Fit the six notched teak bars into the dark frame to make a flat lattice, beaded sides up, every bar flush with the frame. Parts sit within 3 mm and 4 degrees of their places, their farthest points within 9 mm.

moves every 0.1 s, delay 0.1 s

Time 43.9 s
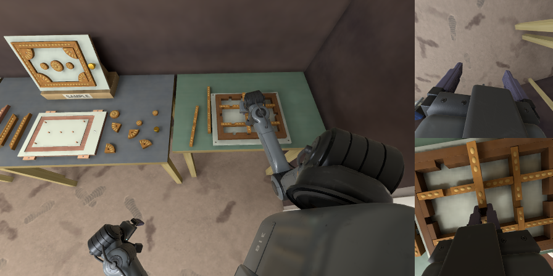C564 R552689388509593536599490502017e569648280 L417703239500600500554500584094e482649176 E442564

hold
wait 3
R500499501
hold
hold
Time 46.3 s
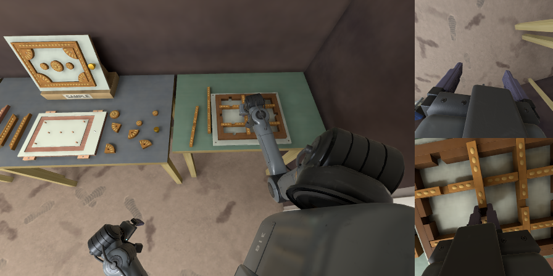C564 R552694387505594535600494502017e564649278 L417703239500600500554500584094e482649176 E442564

R500506499500500503500
R500506499500500502500
R500506499499500501518
R501504500
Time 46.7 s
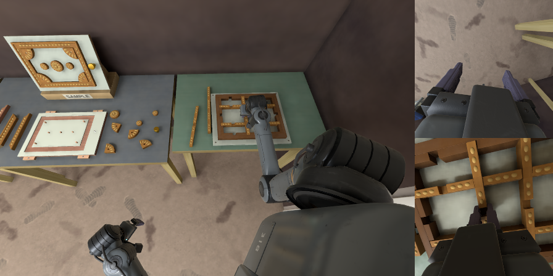C564 R552696387499594534600500502017e557649277 L417703239500600500554500584094e482649176 E442564

R501502500
R501501500
hold
hold
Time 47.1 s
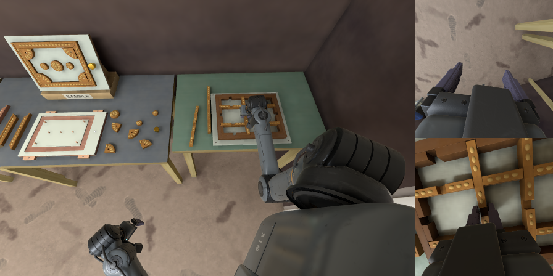C564 R552697387499594534600500502035e557649278 L417703239500600500554500584094e482649176 E442564

hold
hold
R500492500
R498483499
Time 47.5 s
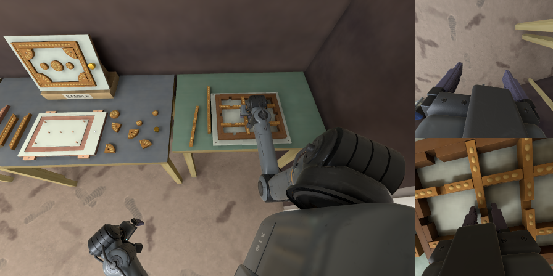C564 R552697387499594533600500502035e557649278 L417703239500600500554500584094e482649176 E442564

R490475498499501500500
R480471496497501500500
R466478494495502500500
R454490491494503500500
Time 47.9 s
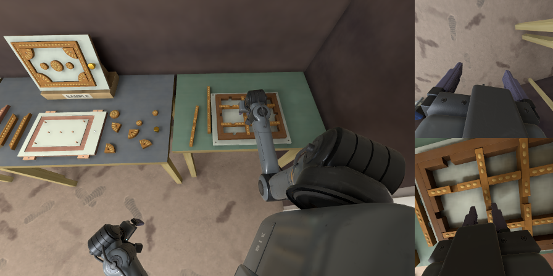C564 R548687386499595532600500501035e557649279 L417703239500600500554500584094e482649176 E442564

R450498489493503500500
R449500489493502500500
R448500490493502501500
R447500490493503501500
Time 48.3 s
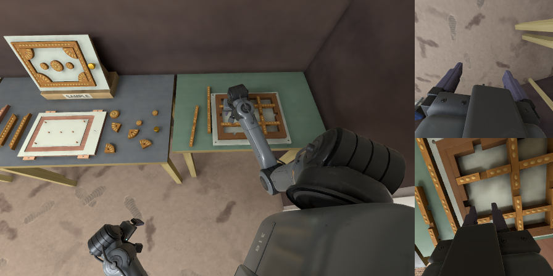C564 R523684381501598521600500497035e558648289 L417703239500600500554500584094e482649176 E442564

R447500489493503501500
R448501489492503500500
R449501489492503501500
R449501490493502501500
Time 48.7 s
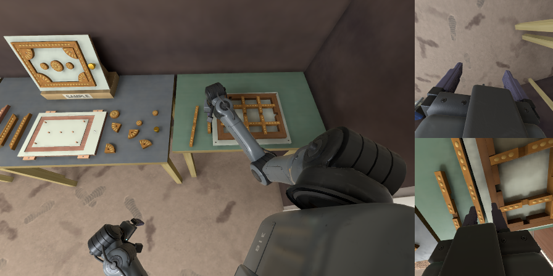C564 R500685376501600510600499492035e547646298 L417703239500600500554500584094e482649176 E442564

R452508490494502501500
R459514491494502501500
R474516494
R489515498
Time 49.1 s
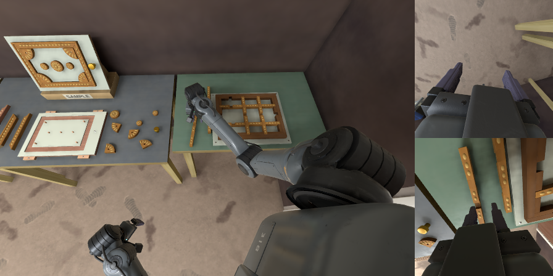C564 R481689372500600500599500489035e536642301 L417703239500600500554500584094e482649176 E442564

R498510499
hold
R499500500
hold
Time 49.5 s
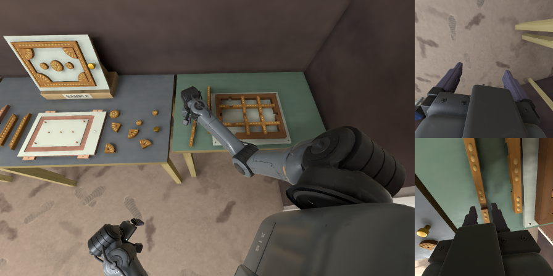C564 R479692372500600500599500489035e535642301 L417703239500600500554500584094e482649176 E442564

R500502500499500500500
R500508500
R500514500
R500517500
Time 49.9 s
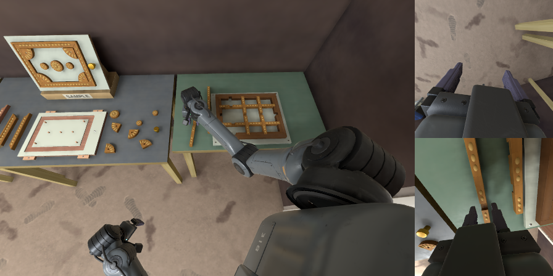C564 R479695372500600500599500489035e534642301 L417703239500600500554500584094e482649176 E442564

R500516500500501500465
R500511501
R500506501
hold
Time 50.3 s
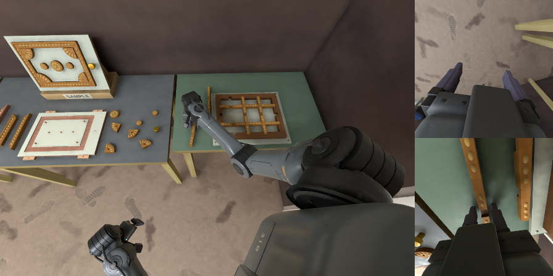C564 R479700372500600499599500488035e534642301 L417703239500600500554500584094e482649176 E442564

hold
hold
hold
hold
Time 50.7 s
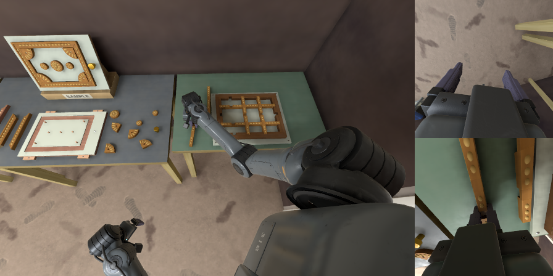C564 R479701372500600500599500488017e534642301 L417703239500600500554500584094e482649176 E442564

hold
R500494500
R501485500
R505473501
R511466503500499499500
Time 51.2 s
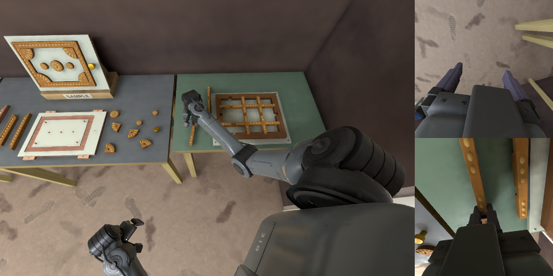C564 R480694372500600500599500488017e535642301 L417703239500600500554500584094e482649176 E442564

R524470507500498498500
R536480510500497498500
R545490512500497498500
R548496513500496497500
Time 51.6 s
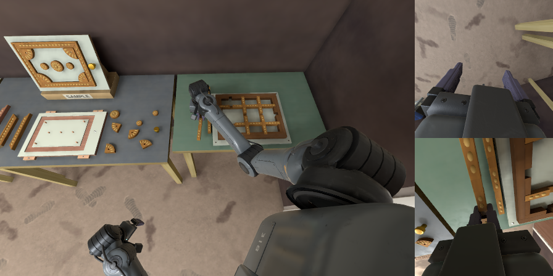C564 R495685376502600500600498492017e542644301 L417703239500600500554500584094e482649176 E442564

R549499513500496497500
R549500514500497497500
R548501513500497497500
R547501513501497497500
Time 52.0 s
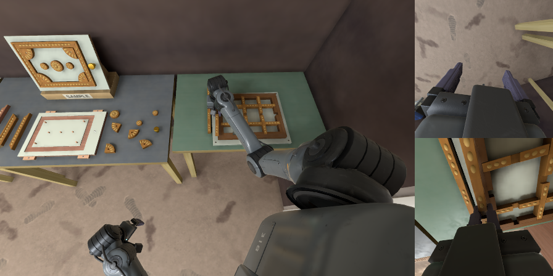C564 R514685381506600500600494497017e549645301 L417703239500600500554500584094e482649176 E442564

R545506512501497497500
R539510511500497497500
R525513507500498498500
R511512504
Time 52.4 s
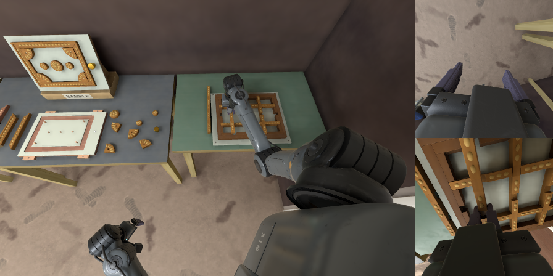C564 R532688386510599501599490501017e555645301 L417703239500600500554500584094e482649176 E442564

R503508501
R501503500
hold
hold
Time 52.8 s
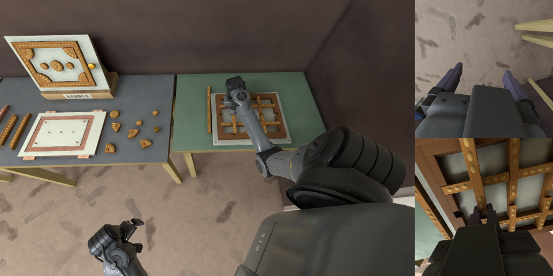C564 R534691387510599501599490502017e556645300 L417703239500600500554500584094e482649176 E442564

hold
hold
hold
R499500499
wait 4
R500502501
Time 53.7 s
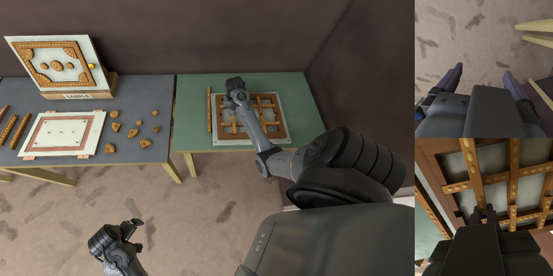C564 R533691386510599501599490502017e556645300 L417703239500600500554500584094e482649176 E442564

R500504501
R500504501500500501500
R500503501
R499503500
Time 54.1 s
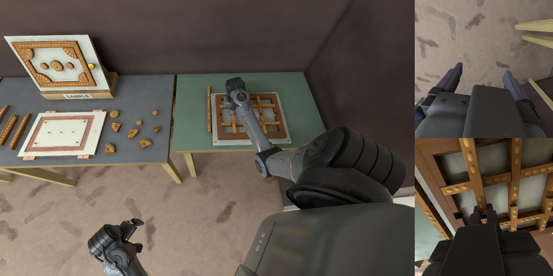C564 R533692387509600501600491501017e556645300 L417703239500600500554500584094e482649176 E442564

R499502500501501500500
R499501498
R499501496
R499502496
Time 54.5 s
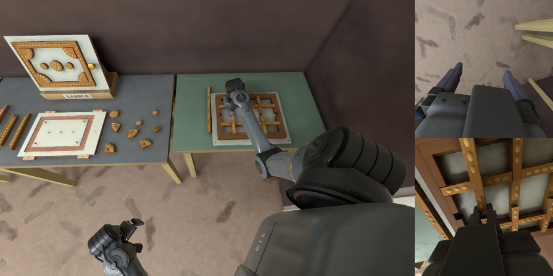C564 R533693386510600502600490501017e556646299 L417703239500600500554500584094e482649176 E442564

R500502498499501500500
R499503498498500501500
R498504498498499502500
R498504498499499504500
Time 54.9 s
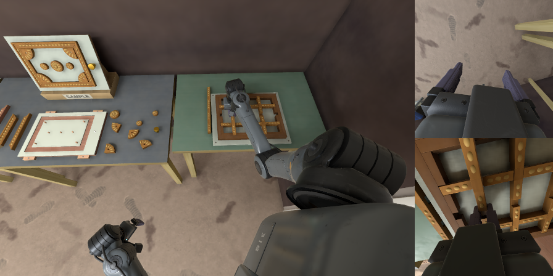C564 R533694386509600501600491502017e556646299 L417703239500600500554500584094e482649176 E442564

R498505499499500506500
R498506499499500506500
R498506499499500504500
R499506499499500503500
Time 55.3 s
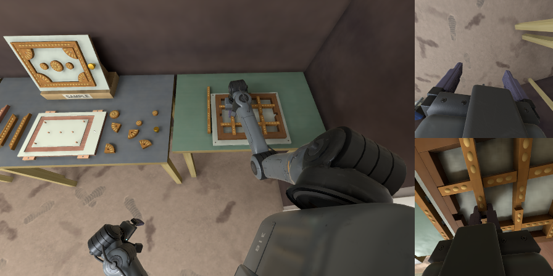C564 R533696386501600499600499502017e551646298 L417703239500600500554500584094e482649176 E442564

R499506499
R499505499500500500518
R500503500
R500501500
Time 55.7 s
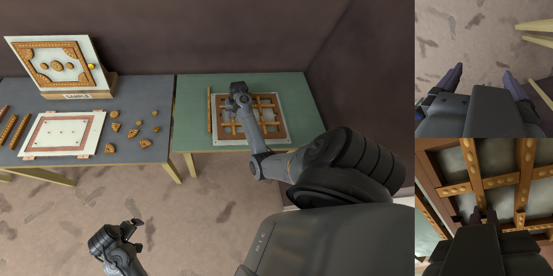C564 R533698386500600499600500502017e551646297 L417703239500600500554500584094e482649176 E442564

R500501500
hold
hold
hold
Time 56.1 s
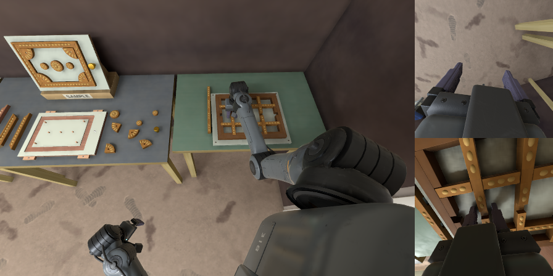C564 R533698386500600499600500502035e551646298 L417703239500600500554500584094e482649176 E442564

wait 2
R500492500
R499483501
R492474505
R482469511500500500494
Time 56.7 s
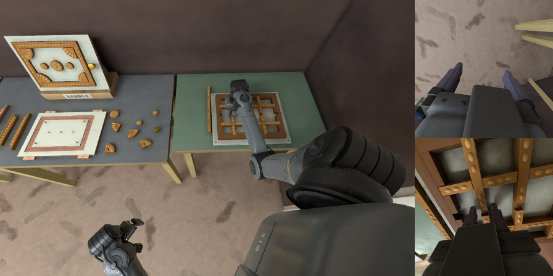C564 R533694386500600499600500502035e551646298 L417703239500600500554500584094e482649176 E442564

R470477519
R461488525500501500500
R456496527
R455501527501501500500
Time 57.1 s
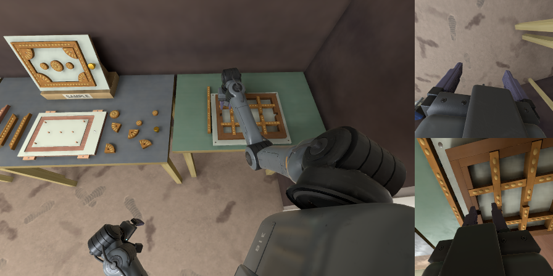C564 R518684395500600499600500501035e543639312 L417703239500600500554500584094e482649176 E442564

R458508525
R464514522
R477517514
R490516506
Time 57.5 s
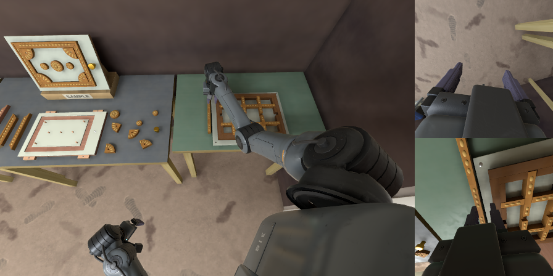C564 R501689406500600499600500500029e535631323 L417703239500600500554500584094e482649176 E442564

R498511500
hold
hold
hold
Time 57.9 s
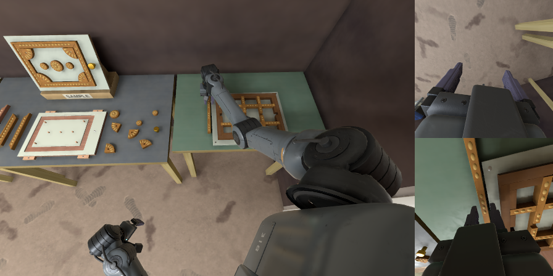C564 R500692406500600500600500500029e534630323 L417703239500600500554500584094e482649176 E442564

R499508500
R499515500
R500513501
R500507501
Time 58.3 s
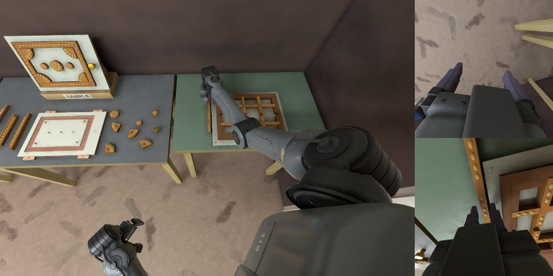C564 R500695406500600500600500501029e534630323 L417703239500600500554500584094e482649176 E442564

R497503500
R494501500
R492501500
R492501500
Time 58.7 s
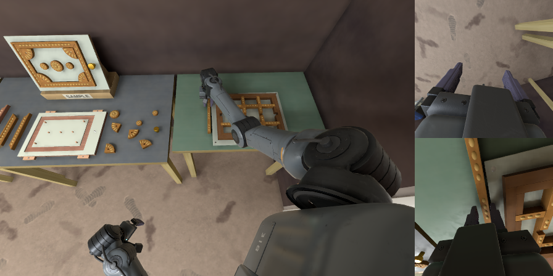C564 R498698407500600500600500501029e533629324 L417703239500600500554500584094e482649176 E442564

R495504500
R498507500500501500471
R500507500
R500506500
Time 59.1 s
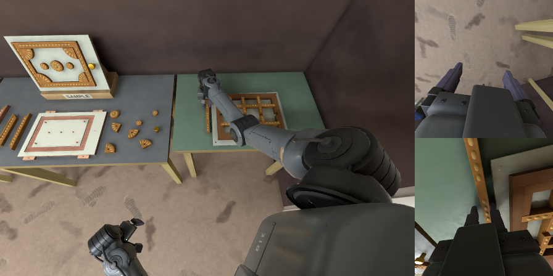C564 R496699406500600500600500500029e532628325 L417703239500600500554500584094e482649176 E442564

hold
R500501500
hold
hold
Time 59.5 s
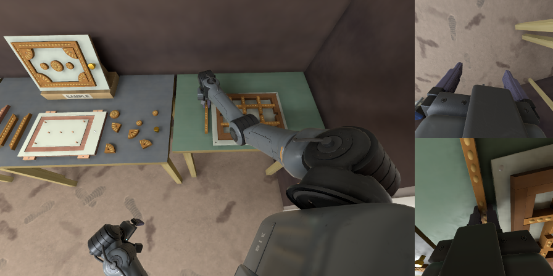C564 R496701407500600500600500500016e531627325 L417703239500600500554500584094e482649176 E442564

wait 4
R501501500
hold
hold
R501493500
R502482499
R505468499500503500500
R510461497500507500500
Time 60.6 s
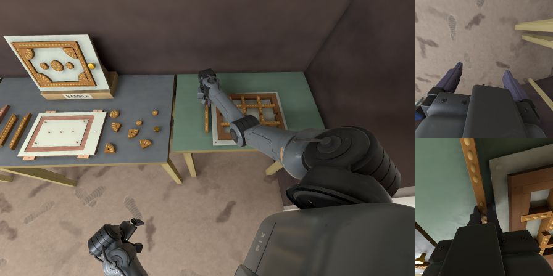C564 R497697406500600500600500500016e532629324 L417703239500600500554500584094e482649176 E442564

R518471494500512501500
R525486492500517501500
R528496491500519501500
R528499492500519501500
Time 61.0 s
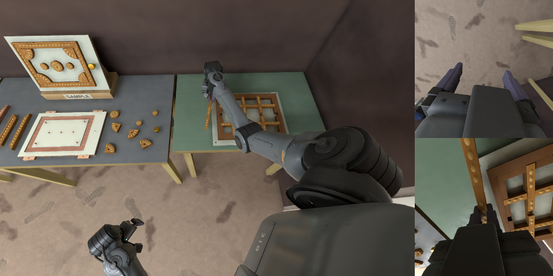C564 R505685404499600501598501482016e537634319 L417703239500600500554500584094e482649176 E442564

R528500492500519501500
R528500492500519501500
R528500492501519501500
R528500492501519501500
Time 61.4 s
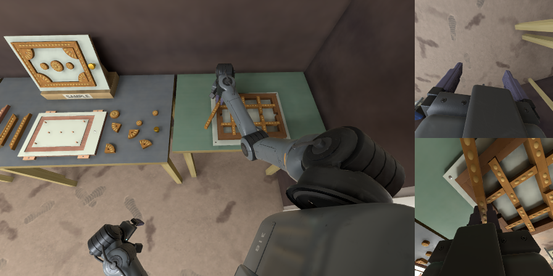C564 R517685400497600502589503454016e543638314 L417703239500600500554500584094e482649176 E442564

R529500492501519501500
R529500492501519501500
R529500492500519500500
R528500492500519500500e512506487
